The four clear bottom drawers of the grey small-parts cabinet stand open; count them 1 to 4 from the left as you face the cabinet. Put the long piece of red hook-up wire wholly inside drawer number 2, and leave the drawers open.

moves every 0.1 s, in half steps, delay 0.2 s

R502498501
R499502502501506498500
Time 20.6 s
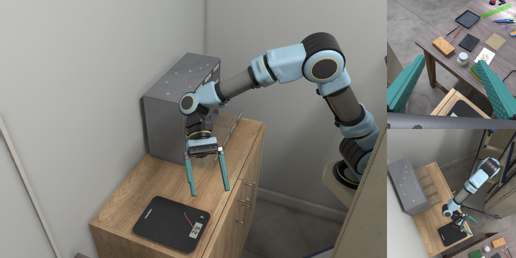C537 R516669405517554418402498478080e584593448

R496506502501514496500
R495510503501524493500
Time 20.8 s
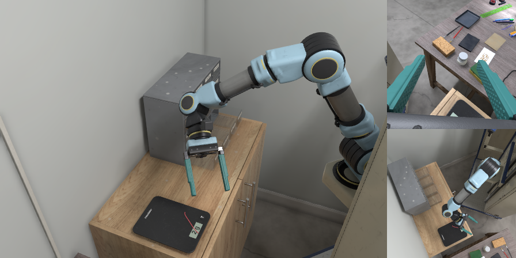C537 R516669405516555418402499480080e584592448

R492514506502532491500
R489516506504534493500
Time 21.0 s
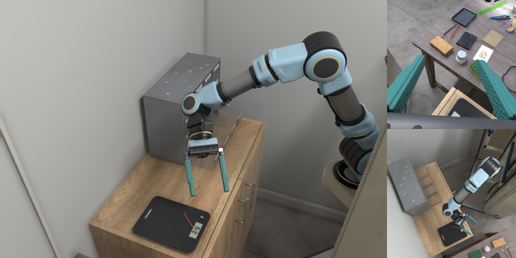C537 R515671405510555417401501489080e586591448

R489518506504536493500
R489518509503536490500
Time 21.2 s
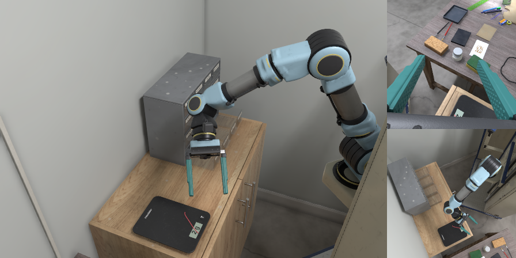C537 R514672406504555417400504498080e587591448

R489518509503536490500
R489518506503536490500
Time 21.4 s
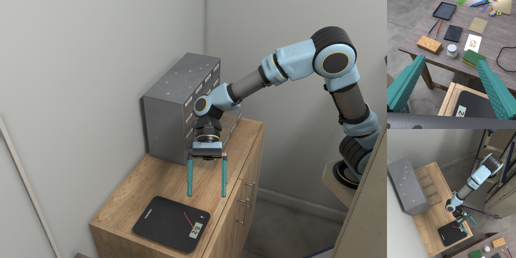C537 R513674406494556418401507512080e590589448

R489518509503538490500
R488518511503538490500
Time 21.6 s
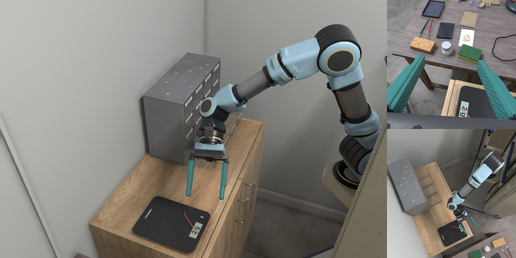C537 R511676407485558420404511525080e593588448

R491516511504536493500
R491518511504536493500
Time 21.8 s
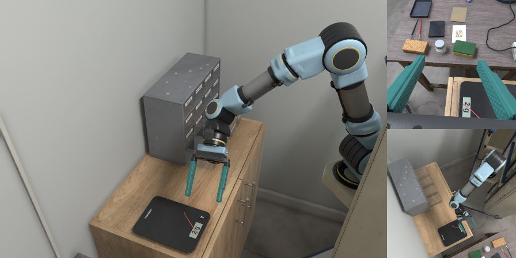C537 R510679408476559423409514539080e595586448

R491518511503536490494
R489518509503536490500
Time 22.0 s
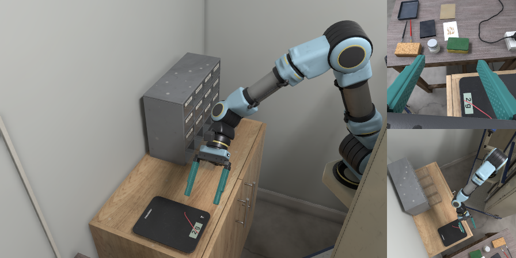C537 R509681410466562429418517554080e599585447

R491518511503536490493
R492518512503536490500
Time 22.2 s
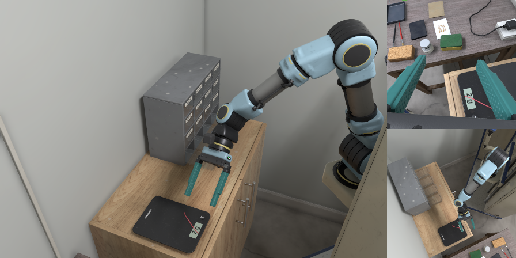C537 R507684411459564435427520565074e601584447

R492518512503536490497
R492518512505536491500
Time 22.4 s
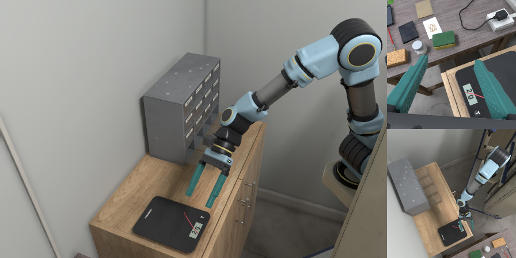C537 R507685412455566440434521572071e602583446

R492518512504538493496
R492518512502538491500
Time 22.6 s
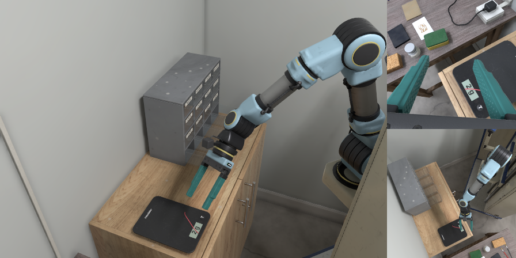C537 R506687413450569447446523581068e604583446

R494520513503536490497
R494518513503536490500
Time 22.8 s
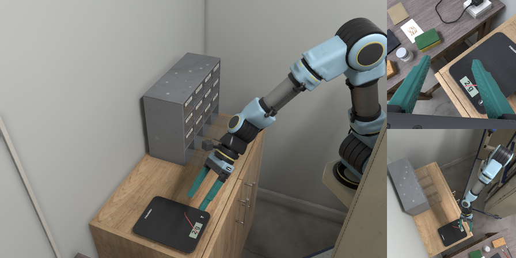C537 R505690414445571456459523588064e605583445

R494518513503536490496
R494518510502534491500
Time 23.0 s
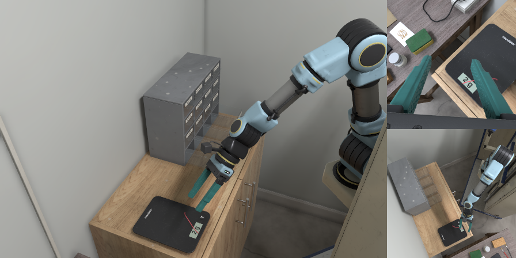C537 R504692416442574467476523594061e606583443

R495518512504532493500
R497514510504528493497
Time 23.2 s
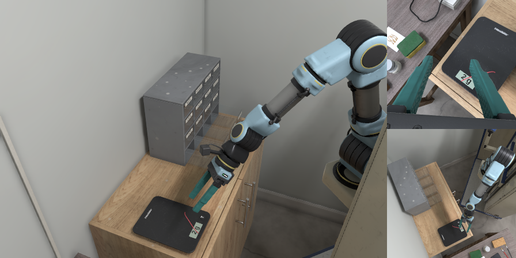C537 R503695417441577475489523597057e605583441

R498508509502522494500e499506467
R499508504501516496500e500506476
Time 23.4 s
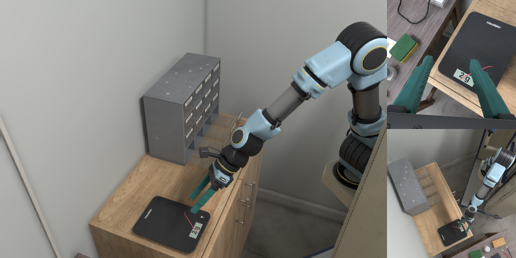C537 R503696419441579483500522598054e605584438

R499506507501514496500e496504486
R499506504500512497500
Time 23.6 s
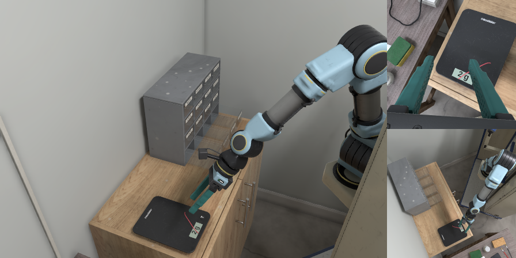C537 R503697419441580486505521598054e605584437

R499504504498508499500
R500506506498508499496
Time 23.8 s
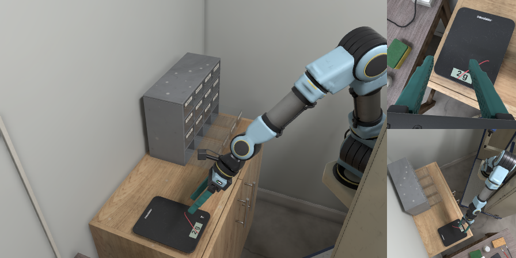C537 R502698420442581489510521597054e604584435

R500504506
hold
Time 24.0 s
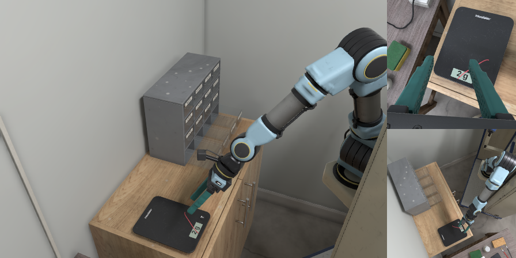C537 R502698420442581490513521597053e604585434

R500500500
hold
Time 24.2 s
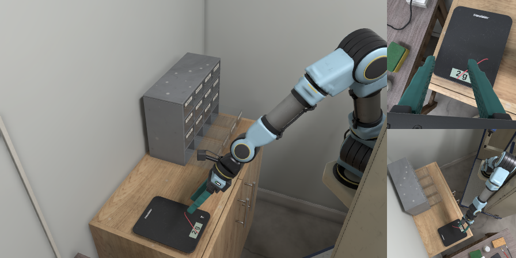C537 R502699420442581491515521597050e604585433

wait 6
R502498501
hold
hold
hold
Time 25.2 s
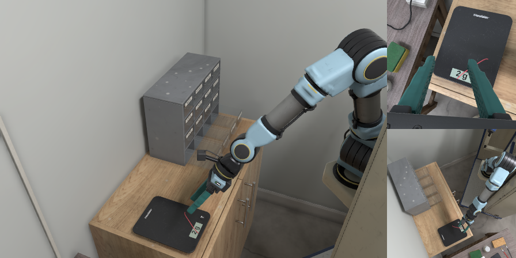C537 R502699420442581491515521597050e603585433

R500498500
R494496498500500503500
R485492493499502507500
R475486489499504510500
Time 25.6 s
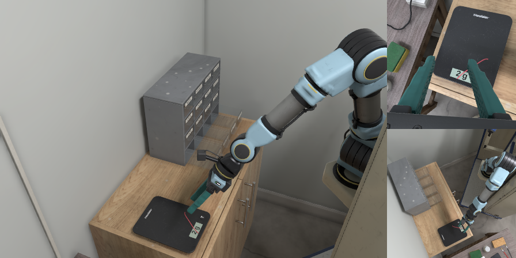C537 R502699420442581491515521597050e603585433

R468480488501506514500
R461476487501508517500e488504505
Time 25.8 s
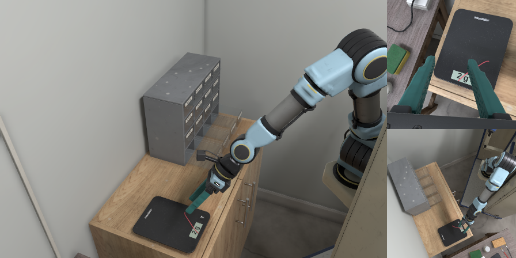C537 R500698419440579491515522596050e603585434

R460474492503510518500
R462476499506514518500e480506511
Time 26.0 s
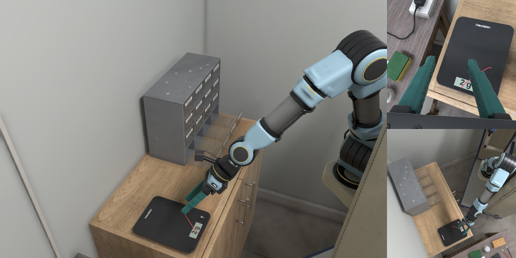C537 R497697418436576493516522596050e602586432

R467478501505518515500e480506511
R477484512508524509500e478508510
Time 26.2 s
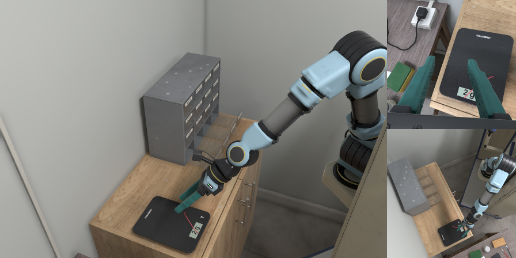C537 R491693417429571497519522596050e599587434

R483494520507530504500e472512508
R490514531503538497500e462518507
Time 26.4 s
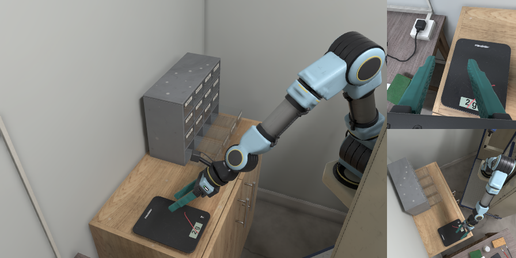C537 R488692417426567505525521594050e597587435

R496532539496546489500e454524505
R509544539493550484500e449526507
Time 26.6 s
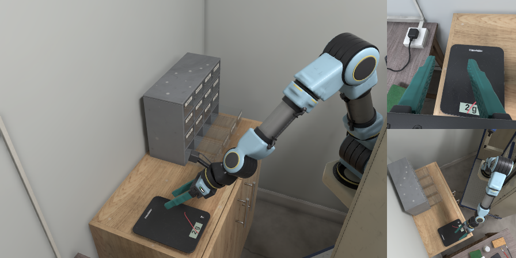C537 R487691419426566513533519592050e595588435

R522550532491548479500e452526509
R534550524491544477500e456526512
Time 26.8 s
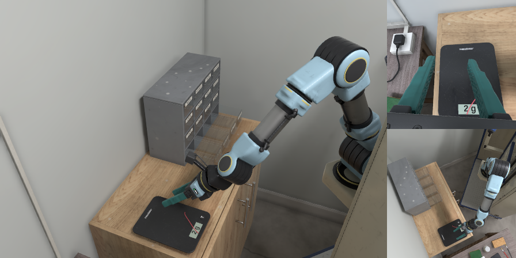C537 R486696424434571527553518582050e588592437

R541548514491538474500e460524513
R543544505489532472500e464522514
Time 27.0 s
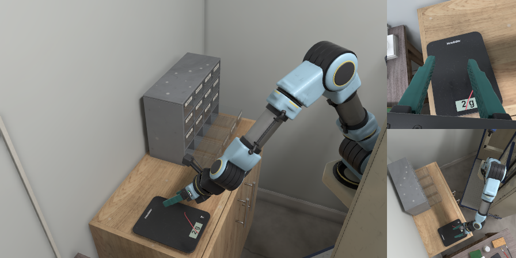C537 R489702427446577535569516571050e583595438

R543536500491528474500e470520514
R538528496491522477500e475518513
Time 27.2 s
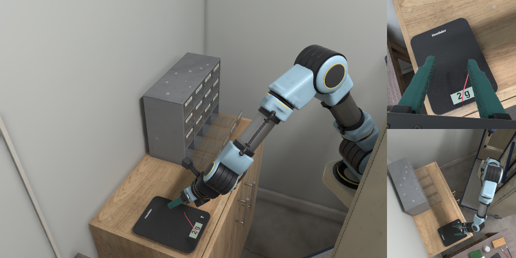C537 R493706428456581538577512563050e581596439

R531520492492516482500e482514511
R520510496495510490500
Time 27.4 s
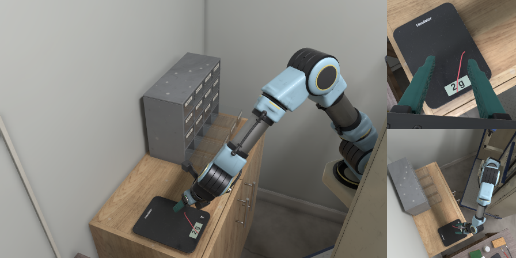C537 R497710428468586540584506554050e577598440

R510504498498504496500
hold
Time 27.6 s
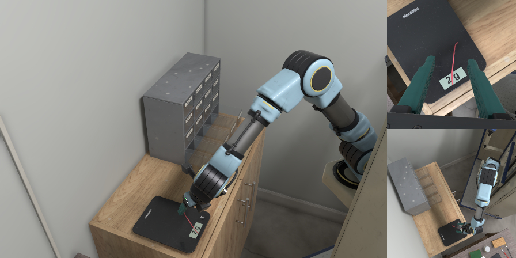C537 R501713427478590538588501547050e575600441

hold
hold
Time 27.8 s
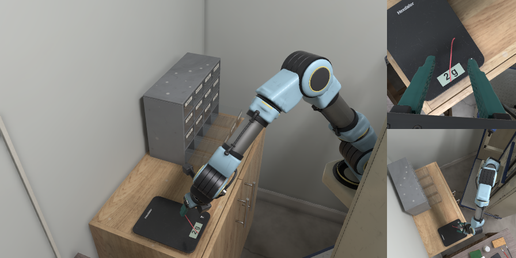C537 R502713427480590538589500546050e575600441

R499514504500500500493
R495530509500500500486
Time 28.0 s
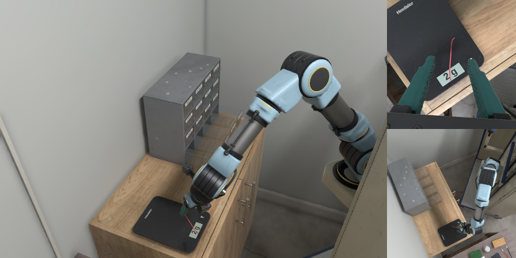C537 R502713427480590538589500546050e575600441

R494540513
R495542512500500500492
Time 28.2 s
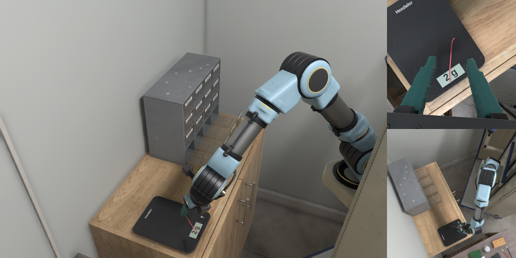C537 R501717428480590538589500546037e573602441

R495544509
R496538505500500500494
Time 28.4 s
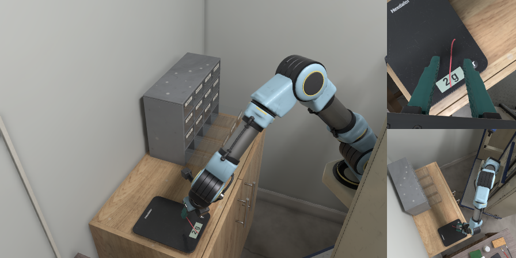C537 R501720429480590538589500546032e572603441

R499532504
R500524503
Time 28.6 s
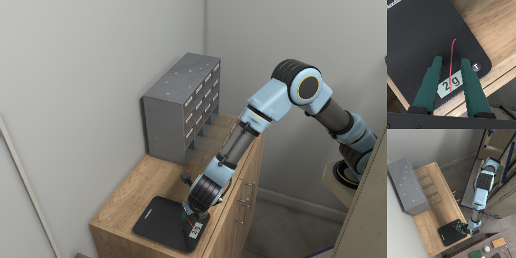C537 R500726430480590538589500546022e568607440

R502518501
R500510500
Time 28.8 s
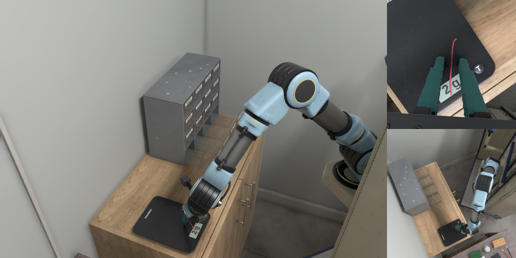C537 R500728430480590539589500546022e567607440

R500504500
R500504500
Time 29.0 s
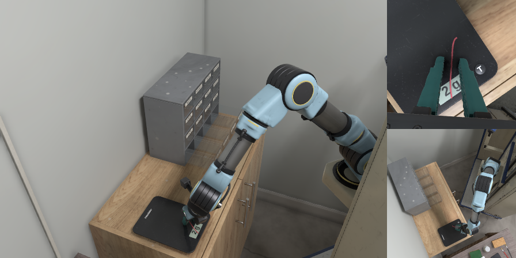C537 R500730430480590538589500546022e567608440

R500504500500498500478
hold
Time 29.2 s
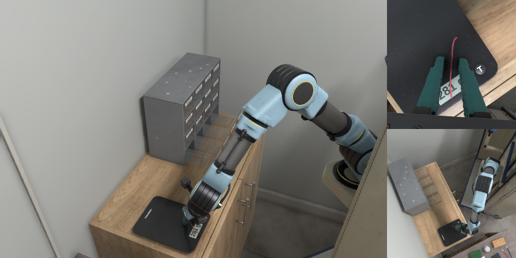C537 R500730430480590539589500546022e566609439

hold
hold
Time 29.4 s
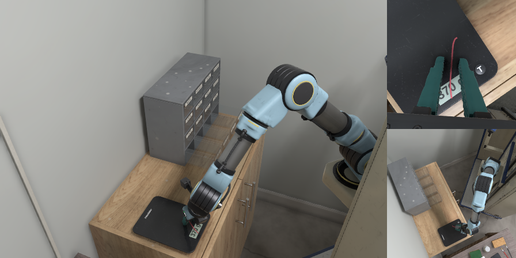C537 R500730430480590539588500547022e566609439

hold
hold
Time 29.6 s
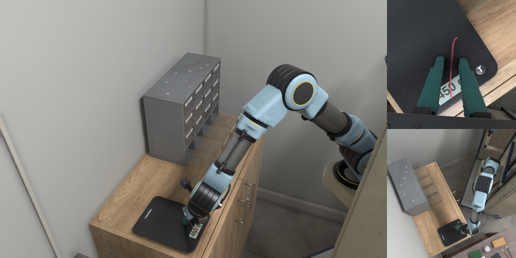C537 R500730430480590539588500547022e566609439

hold
hold
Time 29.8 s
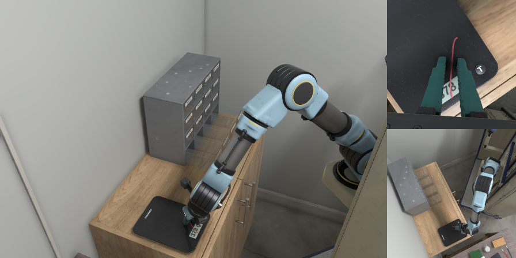C537 R500730430480590538588500547012e566609439

hold
hold
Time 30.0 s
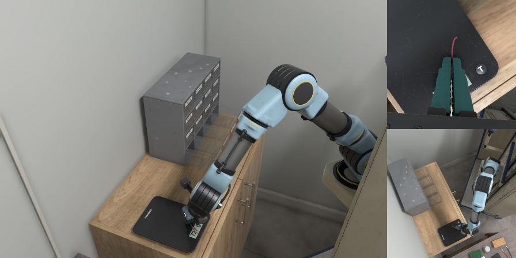C537 R500730430480590538588500547001e566609439

R503484505
R505462515
